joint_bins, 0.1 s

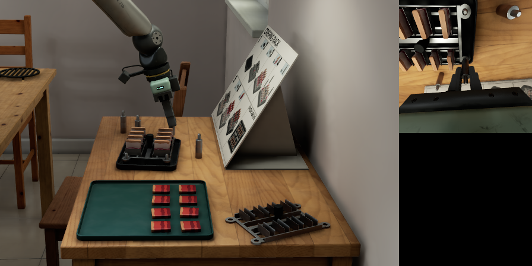R joints -20 46 7 91 -24 31 44, 621 243 72, 27 0 -96, 0 100 0, 15. Torso joints 582. Base. Camera 600 -1338 564, 6 95 -31, 100 -5 2

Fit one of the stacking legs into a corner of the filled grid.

128 129 128 128 128 127 128 0 128 128 128 128
